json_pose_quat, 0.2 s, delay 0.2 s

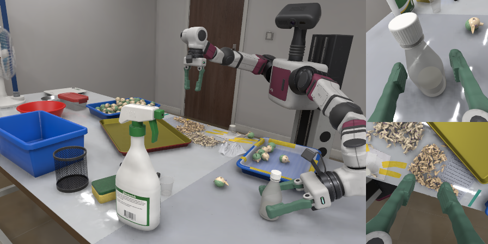R 528 69 195, 4 7 -100, 76 -65 -2, 37. L 423 667 41, 91 -18 -38, -19 -98 0, 68. Camera 704 1179 402, -12 -94 -31, -99 11 5
{"right": {"position": [0.528, 0.069, 0.195], "rotation": [0.025, -0.907, -0.418, -0.035], "gripper": 0.037}, "left": {"position": [0.423, 0.667, 0.041], "rotation": [0.053, 0.826, -0.080, 0.555], "gripper": 0.068}}

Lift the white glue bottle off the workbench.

{"right": {"position": [0.529, 0.069, 0.196]}, "left": {"rotation": [0.052, 0.827, -0.080, 0.555], "gripper": 0.023}}
